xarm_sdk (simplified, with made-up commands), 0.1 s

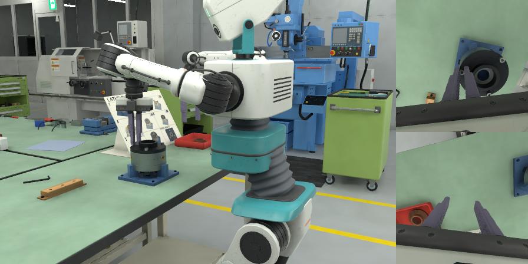R 424 -260 978, 0 0 -100, 35 94 0, 64. L 481 50 931, 0 0 -100, -94 -35 0, 12. Base. Camera -457 1191 1256, 49 -85 -20, -86 -50 0
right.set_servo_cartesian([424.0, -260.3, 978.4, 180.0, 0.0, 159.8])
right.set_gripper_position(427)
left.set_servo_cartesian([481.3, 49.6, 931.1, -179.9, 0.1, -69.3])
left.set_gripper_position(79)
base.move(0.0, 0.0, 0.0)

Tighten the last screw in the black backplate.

right.set_servo_cartesian([424.2, -259.7, 978.8, 180.1, 0.1, 159.8])
right.set_gripper_position(431)
left.set_servo_cartesian([481.6, 51.0, 931.1, -179.9, 0.1, -98.8])
left.set_gripper_position(1)
base.move(-0.1, 0.1, 0.0)
